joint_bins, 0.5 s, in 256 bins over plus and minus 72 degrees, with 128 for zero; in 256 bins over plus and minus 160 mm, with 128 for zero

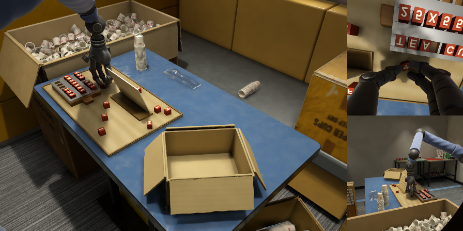R joints -28 122 8 107 -58 21 67, 638 -628 790, 1 2 -100, 55 83 2, 15, tips 0 -19 176, 15 20 178, -15 16 177. Torso joints 484. Base. Camera -432 -1117 1492, 77 13 -62, 16 -99 0

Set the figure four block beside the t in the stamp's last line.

132 132 126 129 127 133 112 0 128 131 127 128 124 127 128 125 127 128 128 128 128
